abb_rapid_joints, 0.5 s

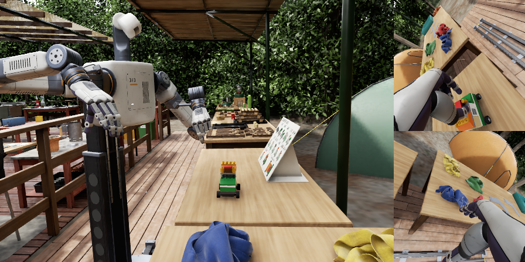R joints 82 115 -71 131 -92 61 -160, 359 -450 357, 0 0 -100, 100 0 0, 96, tips 15 -12 123, 21 106 124, 4 106 125, -13 107 122, -28 104 102. L joints 22 34 -30 143 47 -92 -7, 374 99 235, 19 7 -98, -41 91 -1, 15, tips 15 -25 124, 15 -68 125, 6 -42 73, -10 -40 66, -21 -39 59. Torso joints 729. Base. Camera 967 -1036 468, -47 87 -15, 88 47 -4
T_ROB_R: MoveAbsJ [81.9,115.0,-71.4,131.2,-91.7,61.0,-160.3], vmax, fine, tool0;
T_ROB_R: g_MoveTo 96.0;
T_ROB_R: Set_thumb [15.0,-12.0,123.1];
T_ROB_R: Set_index [21.1,105.6,124.2];
T_ROB_R: Set_middle [4.0,106.3,125.3];
T_ROB_R: Set_ring [-12.5,106.7,121.6];
T_ROB_R: Set_little [-28.1,104.4,102.2];
T_ROB_L: MoveAbsJ [21.6,34.4,-29.9,142.7,47.3,-92.0,-6.9], vmax, fine, tool0;
T_ROB_L: g_MoveTo 15.5;
T_ROB_L: Set_thumb [15.3,-24.9,124.2];
T_ROB_L: Set_index [15.0,-68.5,125.1];
T_ROB_L: Set_middle [6.3,-42.4,72.9];
T_ROB_L: Set_ring [-9.9,-39.9,65.7];
T_ROB_L: Set_little [-21.5,-39.3,59.4];
Set_torso [728.9];
Set_base [0.0,0.0,0.0];

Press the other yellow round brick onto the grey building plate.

T_ROB_R: MoveAbsJ [81.9,115.1,-71.4,131.2,-91.7,61.0,-160.3], vmax, fine, tool0;
T_ROB_L: MoveAbsJ [21.8,34.6,-29.6,143.7,48.0,-93.0,-6.1], vmax, fine, tool0;
T_ROB_L: Set_thumb [15.6,-25.3,124.2];
T_ROB_L: Set_index [14.7,-68.8,125.6];
T_ROB_L: Set_middle [6.2,-42.6,73.3];
T_ROB_L: Set_ring [-9.9,-40.0,65.3];
T_ROB_L: Set_little [-21.2,-39.3,59.5];
Set_base [-0.1,0.1,0.0];
